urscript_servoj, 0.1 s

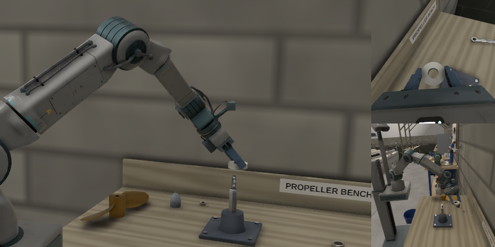R joints 52 48 28 81 -77 40 -93, 601 -485 996, 23 -62 -75, -94 -35 0, 54. Torso joints 551. Camera -788 -529 1337, 98 14 -17, 15 -99 3
servoj([0.9133, 0.8434, 0.4846, 1.4184, -1.3433, 0.7052, -1.6215])
rq_move(130)
set_torso([0.551])

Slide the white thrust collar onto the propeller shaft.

servoj([0.9692, 0.7269, 0.4796, 1.5563, -1.3284, 0.6717, -1.5989])
rq_move(151)
